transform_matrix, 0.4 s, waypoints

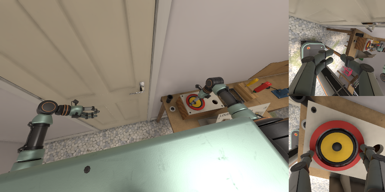R 396 -522 962, 0 0 -100, 34 -94 0, 120, tips 0 -69 147, 12 67 147, -12 68 148. L 415 253 1058, 4 -67 -75, 14 -73 66, 17, tips 0 17 145, 12 -16 147, -12 -17 147. Base. Camera 119 -15 1670, 50 -11 -86, -21 -98 0
right matrix: 0.939 0.345 0.002 0.396 0.345 -0.939 0.001 -0.522 0.002 -0.001 -1.000 0.962; gripper: 0.120; thumb: 0.000 -0.069 0.147; index: 0.012 0.067 0.147; middle: -0.012 0.068 0.148
left matrix: 0.989 0.144 0.045 0.415 0.137 -0.734 -0.665 0.253 -0.063 0.664 -0.745 1.058; gripper: 0.017; thumb: 0.000 0.017 0.145; index: 0.012 -0.016 0.147; middle: -0.012 -0.017 0.147
base: 0.000 0.000 0.000

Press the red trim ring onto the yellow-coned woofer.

right matrix: 0.939 0.345 0.002 0.396 0.345 -0.939 0.001 -0.523 0.002 -0.001 -1.000 0.953; gripper: 0.124; thumb: 0.000 -0.071 0.145; index: 0.012 0.071 0.147; middle: -0.012 0.070 0.146
left matrix: 0.989 0.144 0.044 0.415 0.137 -0.734 -0.666 0.253 -0.063 0.664 -0.745 1.058; gripper: 0.016; thumb: 0.000 0.018 0.145; middle: -0.012 -0.016 0.147
